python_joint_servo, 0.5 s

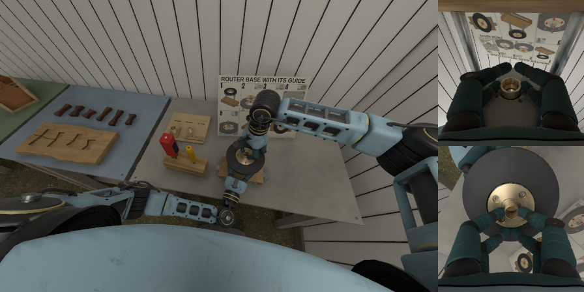R joints 81 28 -91 104 -99 87 -149, 425 -55 169, 0 0 -100, 71 70 0, 16, tips 18 -15 131, 19 17 131, -19 5 127, -19 -7 128. L joints 23 17 -96 90 -78 -79 19, 408 -40 110, 97 -21 11, 21 98 0, 3, tips 18 12 127, 19 -7 126, -19 -24 131, -19 23 131. Torso joints 814. Base. Head 10 57. Camera 122 12 651, 53 10 -84, 17 -98 0
right.servo_j([1.408, 0.494, -1.585, 1.813, -1.733, 1.519, -2.595])
right.gripper.move(0.016)
right.move_thumb(0.018, -0.015, 0.131)
right.move_index(0.019, 0.017, 0.131)
right.move_middle(-0.019, 0.005, 0.127)
right.move_ring(-0.019, -0.007, 0.128)
left.servo_j([0.406, 0.292, -1.669, 1.573, -1.353, -1.380, 0.335])
left.gripper.move(0.003)
left.move_thumb(0.018, 0.012, 0.127)
left.move_index(0.019, -0.007, 0.126)
left.move_middle(-0.019, -0.024, 0.131)
left.move_ring(-0.019, 0.023, 0.131)
torso.move(0.814)
base.move(0.000, 0.000, 0.000)
head.move(0.176, 0.996)

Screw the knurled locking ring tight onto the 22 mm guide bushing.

right.servo_j([1.346, 0.530, -1.530, 1.906, -1.777, 1.565, -1.356])
right.gripper.move(0.002)
right.move_thumb(0.018, -0.004, 0.127)
right.move_index(0.019, 0.000, 0.124)
right.move_middle(-0.019, 0.000, 0.125)
right.move_ring(-0.019, -0.001, 0.125)
left.servo_j([0.406, 0.292, -1.669, 1.571, -1.352, -1.379, 0.334])
left.move_thumb(0.018, 0.013, 0.127)
left.move_middle(-0.019, -0.007, 0.126)
left.move_ring(-0.019, 0.006, 0.125)
head.move(0.174, 0.995)
